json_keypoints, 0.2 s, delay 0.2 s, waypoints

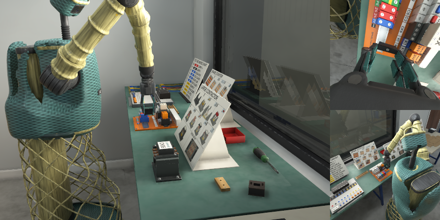R 462 13 109, 0 -1 -100, 98 20 0, 46. Base. Camera 671 -1631 565, -7 96 -27, 100 6 -3
{"arm": {"points": [462.2, 13.8, 228.9, 429.5, 6.1, 109.0, 494.5, 19.2, 108.8]}, "base": [0.0, 0.0, 0.000]}

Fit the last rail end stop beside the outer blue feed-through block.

{"arm": {"points": [436.0, 35.3, 198.0, 408.1, 29.4, 78.1, 463.1, 40.5, 77.9]}}
